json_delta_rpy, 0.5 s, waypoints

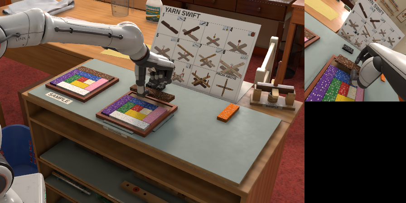R 595 301 921, 4 0 -100, 79 61 3, 16, tips 24 39 155, 25 90 157, 9 64 89, -14 60 80, -31 60 72. Base. Camera 287 -770 1563, 24 82 -52, 96 -27 1

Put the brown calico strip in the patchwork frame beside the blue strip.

{"arm": {"position": {"x": -9.1, "y": 7.4, "z": -11.0}, "rotation": {"roll": 0.9, "pitch": 0.6, "yaw": 3.5}, "grip": 0.01, "thumb": {"thumb_x": 0.6, "thumb_y": 8.0, "thumb_z": -3.4}, "index": {"index_x": 1.2, "index_y": -7.8, "index_z": -3.3}, "middle": {"middle_x": 0.0, "middle_y": 0.0, "middle_z": -0.1}, "ring": {"ring_x": -0.2, "ring_y": 0.3, "ring_z": -0.5}, "little": {"little_x": 0.7, "little_y": -0.6, "little_z": 0.8}}, "base": {"forward": 0.0, "left": -0.1, "turn_left": 0.0}}
